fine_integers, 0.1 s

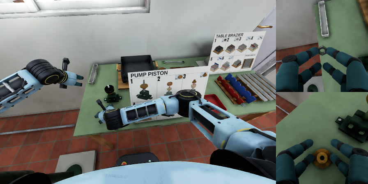R 391 161 841, 51 40 -76, 62 -79 0, 34, tips 19 -25 131, 19 25 131, -19 25 131, -19 -26 131. L 543 306 968, 58 8 -81, -12 -98 -18, 13, tips 19 15 130, 19 -14 130, -19 -9 129, -19 9 129. Base. Camera 125 -7 1375, 60 -6 -80, -10 -99 0
39134,16114,84140,-25978,-8977,-9624,3431,1858,-2517,13105,1857,2535,13125,-1857,2528,13120,-1857,-2560,13121,54290,30573,96841,-28547,2488,-9113,1331,1862,1537,13034,1857,-1414,13037,-1857,-854,12893,-1857,949,12889,0,0,0

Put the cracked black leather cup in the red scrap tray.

39190,16186,85369,-25976,-8978,-9627,3430,1858,-2485,13086,1857,2576,13132,-1857,2534,13111,-1857,-2568,13114,54271,30579,96849,-28546,2487,-9116,0,1864,1215,12935,1857,-869,12848,-1857,-890,12875,-1857,909,12895,3,-1,-2
